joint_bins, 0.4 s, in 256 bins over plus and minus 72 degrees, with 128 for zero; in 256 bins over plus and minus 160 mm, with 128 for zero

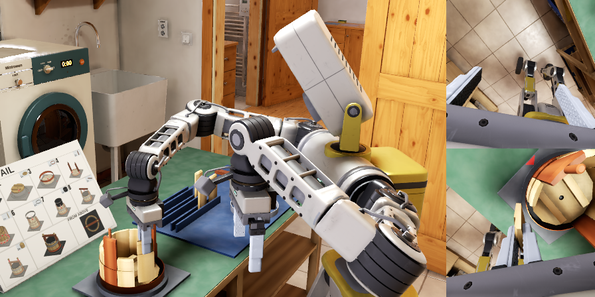R joints 101 19 -104 80 -77 82 41, 498 -67 981, 0 0 -100, 31 -95 0, 9. L joints 117 62 -82 118 -63 111 -118, 330 247 1151, 0 0 -100, 0 -100 0, 110. Torso joints 421. Base. Camera 537 1050 1638, -18 -92 -34, -98 19 2

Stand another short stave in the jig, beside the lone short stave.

126 132 127 127 127 127 123 0 128 128 128 128 128 128 128 255 128 128 128 128
